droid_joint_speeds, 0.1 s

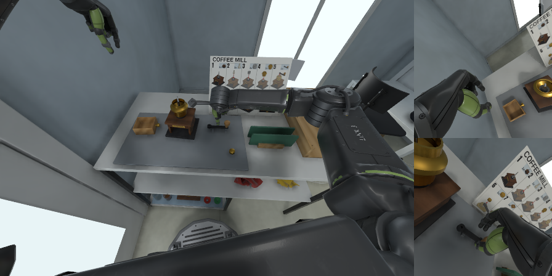R joints 86 32 -97 94 -132 79 -100, 573 -154 89, -2 -10 -99, 97 -22 0, 30, tips 15 24 125, 24 69 126, 6 69 125, -10 40 66, -21 40 60. L joints 110 26 -78 54 -99 82 -162, 652 192 396, -1 0 -100, -98 18 1, 19, tips 15 -23 124, 15 -71 125, 6 -44 74, -10 -40 66, -21 -39 60. Torso joints 356. Base. Camera 99 -14 559, 61 -11 -78, -18 -98 0

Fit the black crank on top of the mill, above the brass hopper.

[-0.01, 0.01, -0.01, 0.01, -0.01, 0.00, 0.01, 0.69, 0.000, 0.000, 0.000, 0.000, 0.000, 0.000, 0.000, 0.000, 0.000, 0.000, 0.000, 0.000, 0.000, 0.000, 0.000, 0.00, 0.00, 0.00, 0.00, 0.00, 0.00, 0.00, 0.81, 0.000, 0.000, 0.000, 0.000, 0.000, 0.000, 0.000, 0.000, 0.000, 0.000, 0.000, 0.000, 0.000, 0.000, 0.000, 0.000, 0.000, 0.000, 0.00]
